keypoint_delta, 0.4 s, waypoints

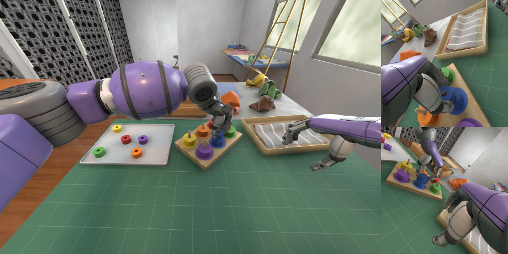R 274 240 214, -7 98 16, -36 -18 92, 60, tips 15 9 125, 21 84 125, 4 84 125, -13 85 122. L 104 291 352, 0 100 0, -72 0 -69, 28, tips 15 -22 124, 24 -65 125, 6 -65 125, -10 -43 56. Base. Head 0 37. Camera 362, 0 60 80, 100 0 0

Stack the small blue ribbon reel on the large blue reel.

Rt500500500i500500500m500500500r500500500 L500506500511500510490500490t500493499i500503499m500505498r500500500 B500500500 E500500
